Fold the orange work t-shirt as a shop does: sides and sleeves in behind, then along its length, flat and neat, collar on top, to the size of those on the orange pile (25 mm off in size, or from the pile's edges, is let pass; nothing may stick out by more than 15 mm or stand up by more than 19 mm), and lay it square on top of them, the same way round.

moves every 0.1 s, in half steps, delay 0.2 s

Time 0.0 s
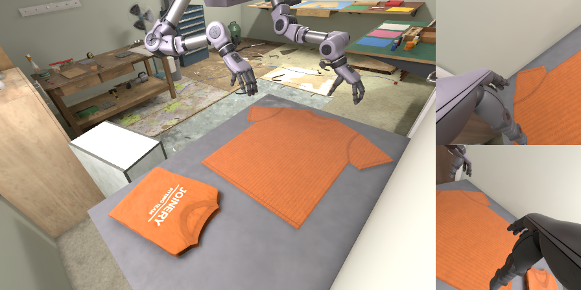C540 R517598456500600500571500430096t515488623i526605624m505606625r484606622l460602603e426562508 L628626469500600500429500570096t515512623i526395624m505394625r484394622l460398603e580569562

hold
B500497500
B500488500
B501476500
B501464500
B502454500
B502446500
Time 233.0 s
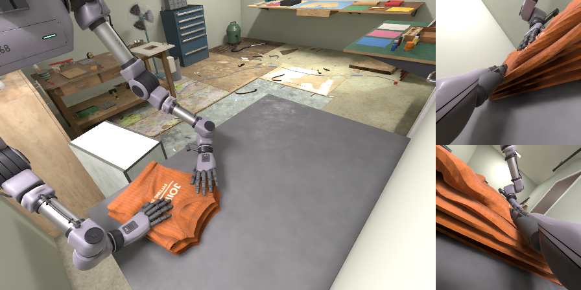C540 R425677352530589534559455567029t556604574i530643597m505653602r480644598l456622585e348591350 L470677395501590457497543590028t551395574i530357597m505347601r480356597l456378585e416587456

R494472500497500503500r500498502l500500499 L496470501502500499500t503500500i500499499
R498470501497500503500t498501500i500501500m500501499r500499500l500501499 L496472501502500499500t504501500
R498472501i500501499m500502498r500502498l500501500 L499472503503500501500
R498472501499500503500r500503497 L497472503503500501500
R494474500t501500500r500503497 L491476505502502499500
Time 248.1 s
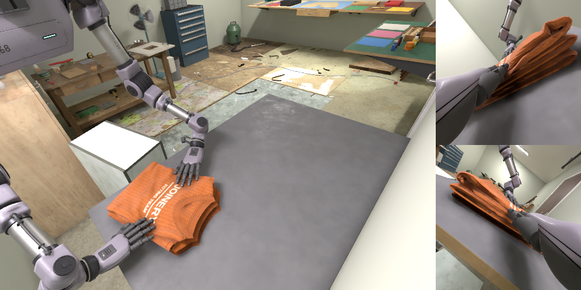C540 R413676331524592531557461573030t555604574i530643597m505654602r480644598l456622585e345589336 L453677407492591459519542589030t556396574i530357597m505347602r480355598l456378586e408589464

R497482497i500497503m500496504 L499484504t501501500
R497480497497500503500m500497502 L501480502504500499500t499500500r500501501
R499476498m500499501r500501499 L501478502i500500501m500499499r500499499l500499500
R499476498i500502498m500502498 L502478499i500498498m500498498r500498498
R501476497i500503497m500503497r500502498 L502478499i500498497r500498498
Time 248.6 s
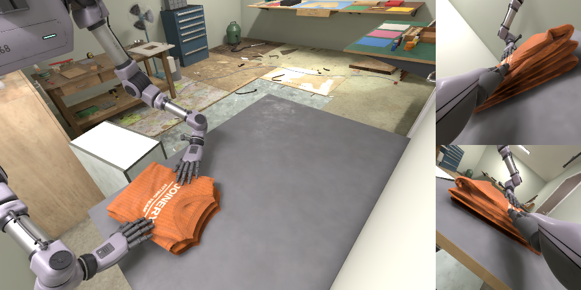C540 R413672331523593529557463573026t555604574i530640600m505649606r480643600l456622585e340590338 L453673408492592461520540589027t556396574i530359600m505349604r480358600l456378585e404590467

R499478498499502503500m500503497 L502478499502500499500
R498472494495506506500 L504470507508496500500
R494462489492514509500 L509460514513490500500i500499499
R491454486491518511500 L512452517516486499500
R491454484492518513500 L510452518516484499500
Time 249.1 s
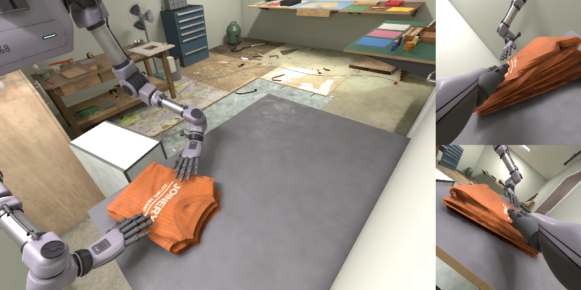C540 R413665329520594526561467572029t555604574i530643597m505653602r480645597l456622585e333590340 L454666409493593464518536591029t555396574i530357597m505347602r480356598l456378585e398591472

R495454483490518514500 L512452517516484499500
R495454485489520512500 L512454517517486501500
R494454487491520511500 L512454517519486500500
R493454483490518514500 L512452517518486498500
R493454483490518514500 L511454515516486499500
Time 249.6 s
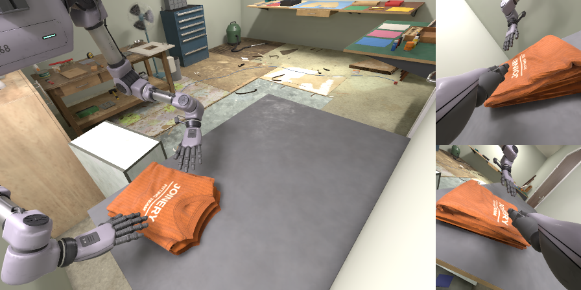C540 R411654325514598515574480564029t555604574i530643597m505653602r480645597l456622585e325590344 L457655414497597477506523597030t555396574i530357597m505347602r480356598l456378585e392590476

R495454485489518512500 L514454517516486499500
R493454485490518514500 L512454517519484500500
R493456485492518513500 L512454517519486500500
R495454483492518513500 L514452517518486498500
R493456483489518512500 L512454517516486499500
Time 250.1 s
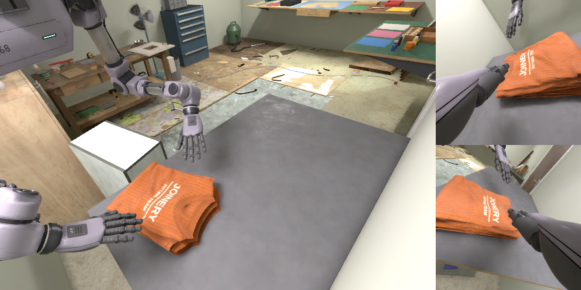C540 R408640320502600503587496550029t555604574i530643597m505653602r480645597l456622585e320590347 L461641420499600495491505599030t555396574i530357597m505347602r480355598l456378585e388590477

R496470489492512509500 L507470510511490501500
hold
L500500500502500499500
hold
R498500501
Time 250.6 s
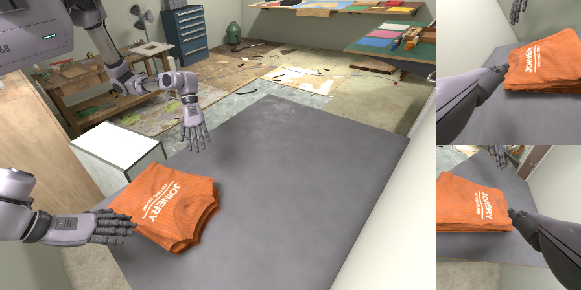C540 R407633317495600498591505540029t555604574i530643597m505653602r480645597l456622585e322591349 L463633423499600505482495598030t555396574i530357597m505347602r480355598l456378585e388590476

hold
L487510504496504501500
L469522510492510500500
L461528515490514501500
L459530515488514502500
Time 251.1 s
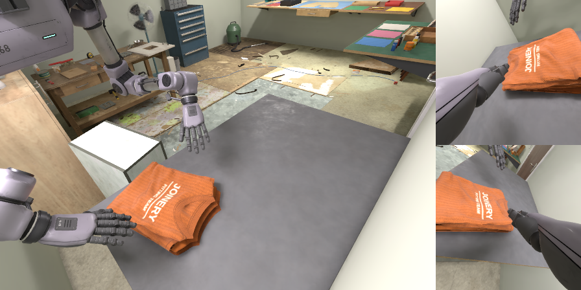C540 R407633317495600498591505540029t555604574i530643597m505653602r480645597l456622585e321591349 L462634423499600504484496599030t555396574i530357597m505347602r480355598l456378585e387590477

L461530515487514500500
L459530515487514500500
L458530513490512501500
L460530513490512501500
L460530513488514502500
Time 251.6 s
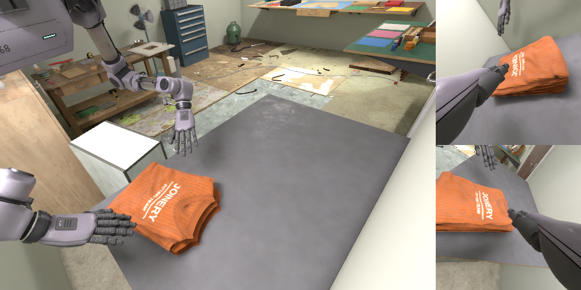C540 R407633317495600498591505540029t555604574i530643597m505653602r480645597l456622585e321591349 L451642426499600494496506600030t555396574i530357597m505347602r480355598l456378585e381587488

L461530515488514502500
L461528515490514501500
L460530513490512501500
L460530513488514502500
L461530515488514502500
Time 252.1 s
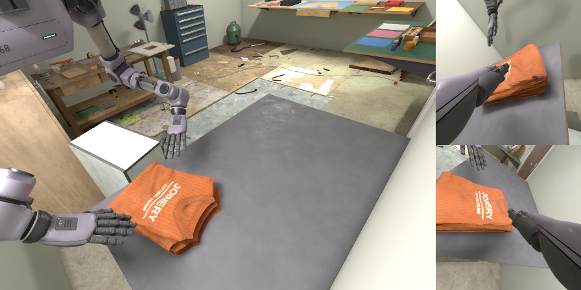C540 R407633317495600498591505540029t555604574i530643597m505653602r480645597l456622585e321591349 L440649429497599484509516598030t555396574i530357597m505347602r480355598l456378585e377584494

L461530515487514500500
L460530513490512501500
L459530515490512501500
L461530515490514501500
L473532508490512501500
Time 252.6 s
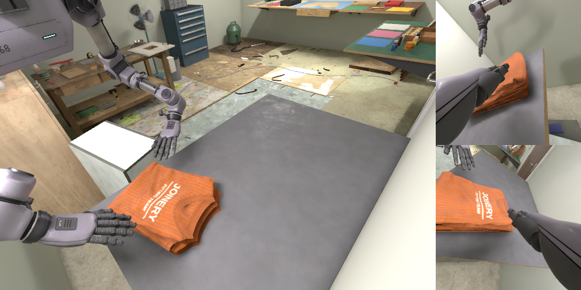C540 R407633317495600498591505540029t555604574i530643597m505653602r480645597l456622585e321591349 L429657432494597475520526594030t555396574i530357597m505347602r480355598l456378585e375582498

L491532499492506502500
L501532496495502504500
L501534497494502502500
L501534497494504502500
L501534497494504502500
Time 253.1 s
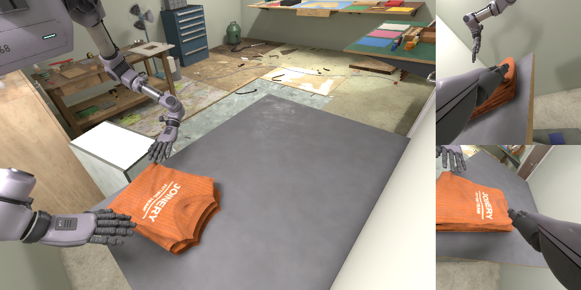C540 R407633317495600498591505540029t555604574i530643597m505653602r480645597l456622585e321591349 L424666433490594468527534590030t555396574i530357597m505347602r480355598l456378585e377583495

L501526497
L498518501
L497512503500500500500
L497512503
L496512501498500501500
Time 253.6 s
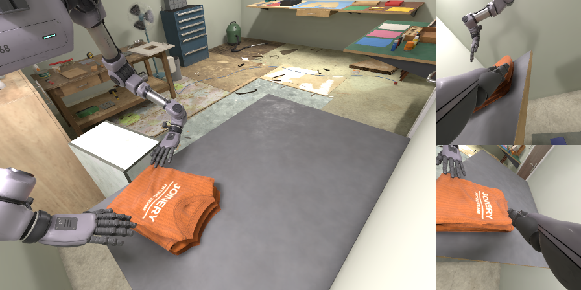C540 R407633317495600498591505540029t555604574i530643597m505653602r480645597l456622585e321591349 L424673433489593464529538588030t555396574i530357597m505347602r480355598l456378585e381586490

L496512501
L496512501m500501500
L494512502i500501501
L494514502
L495514504m500502502
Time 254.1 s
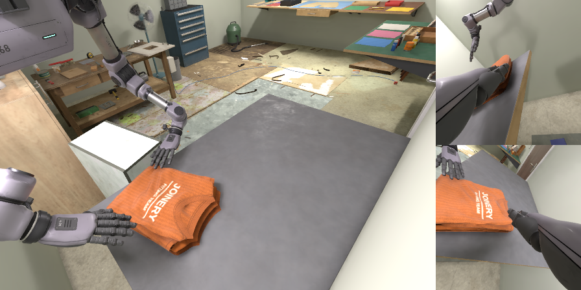C540 R407633317495600498591505540029t555604574i530643597m505653602r480645597l456622585e321591349 L423676433488592462528539587031t555396574i530356596m505346601r480355597l456378585e383586489

L495512504i500502503m500503504r500502502
L495508504502502499500m500504505
Li499504505m500505506r500503504
Lm500505506r500504504
Li499505505m500506507
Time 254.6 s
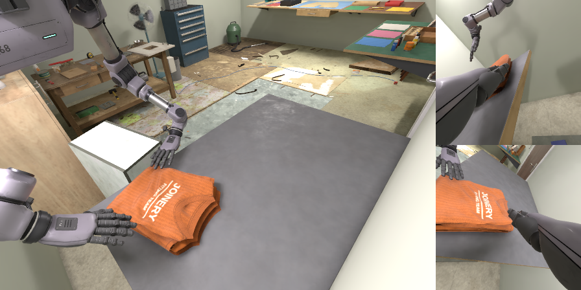C540 R407633317495600498591505540029t555604574i530643597m505653602r480645597l456622585e321591349 L422678433488591461528541587032t555396574i531355594m505344598r480353595l456378585e384587488

Lr500504504
Lm500506507
hold
Li499504505m500506507r500504504
L497504503r500504505
L495492504i499505505m500507507
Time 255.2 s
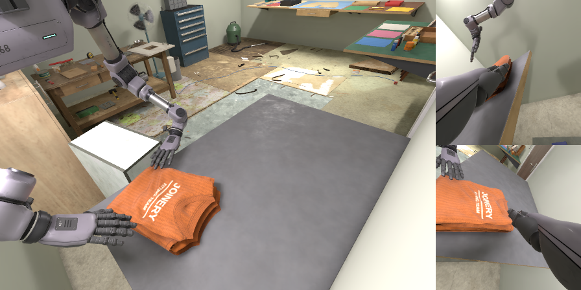C540 R407633317495600498591505540029t555604574i530643597m505653602r480645597l456622585e321591349 L422677433488591460528542586031t555396574i530356596m505345600r480355596l456378585e384587488

L495482506508502498500
L497476505m500505505
R500500500 L501472502i500501501r500501501
L501470502i500499499m500501501r500498498
L501468502502500499500i500497498m500497498r500497497
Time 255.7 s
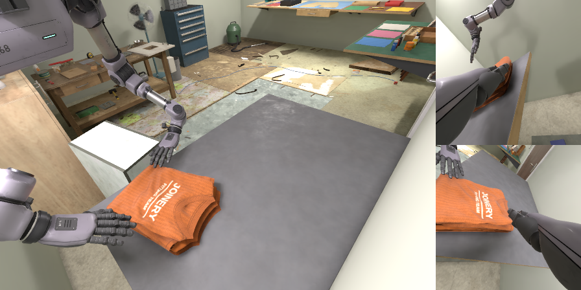C540 R407633317495600498591505540029t555604574i530643597m505653602r480645597l456622585e321591349 L422673434488592463529539587025t555396574i530361600m505351606r480358601l456378585e381586491

L501470502i500497497m500495495r500497497
L504470501502500499500i500498498
L514470498504498499500
L524470497506496498500i500499499
L530472495506496498500
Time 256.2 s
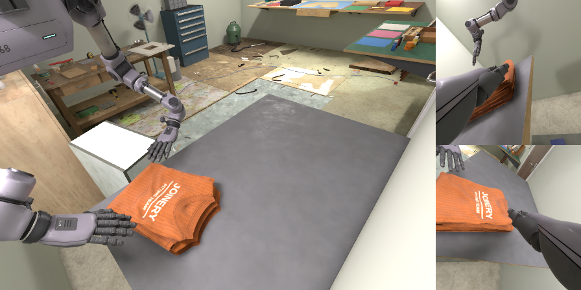C540 R407633317495600498591505540029t555604574i530643597m505653602r480645597l456622585e321591349 L423665434489593465529537588029t555396574i530357598m505347603r480355598l456378585e378583496

L530472497506498498500
L528470495506498498500
L532474494506496498500
L538484488506496498500
L546490481504496499500
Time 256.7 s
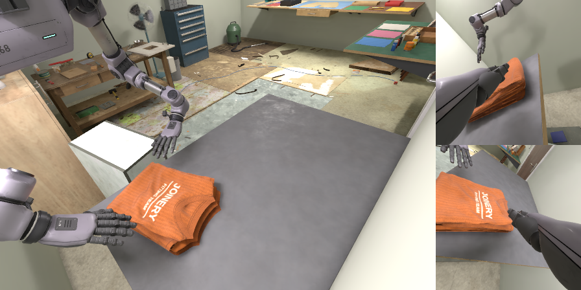C540 R407633317495600498591505540029t555604574i530643597m505653602r480645597l456622585e321591349 L431657433491595470526531591030t555396574i530357597m505347602r480355598l456378585e380582499

L550494478504496499500
L550494480504496499500
L548494479504496499500
L548494479504496499500
L548494479504496499500
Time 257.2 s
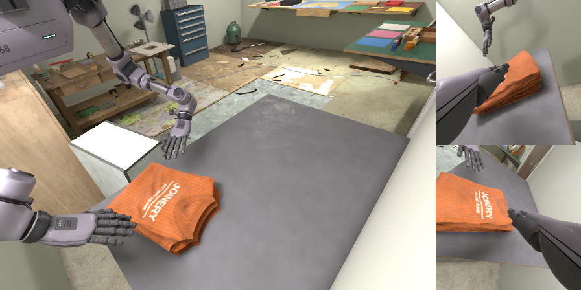C540 R407633317495600498591505540029t555604574i530643597m505653602r480645597l456622585e321591349 L444655428493596473523528593030t555396574i530357597m505347602r480355598l456378585e388585493

L548494481504496499500
L548492481504496499500
L548492479506496498500
L548494479506494498500
L548494481
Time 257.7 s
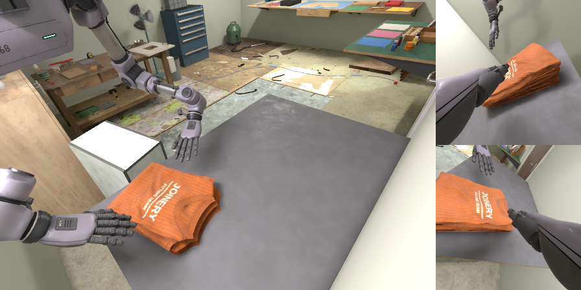C540 R407633317495600498591505540029t555604574i530643597m505653602r480645597l456622585e321591349 L456653424494597476520524595030t555396574i530357597m505347602r480355598l456378585e395587487

L548492481504496499500
L548492481504496499500
L548494479504496499500
L550494478503496497500
L550492478505496496500
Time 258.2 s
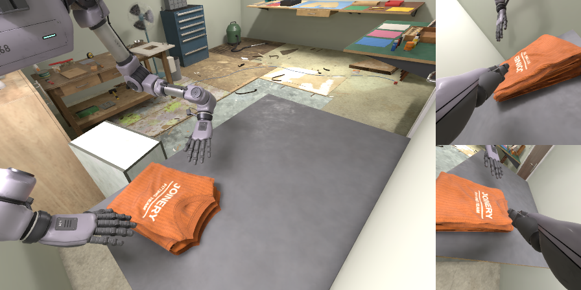C540 R407633317495600498591505540029t555604574i530643597m505653602r480645597l456622585e321591349 L469651419496598480517521596030t555396574i530357597m505347602r480355598l456378585e404588478

L541494483504496499500
L522496491
hold
hold
hold
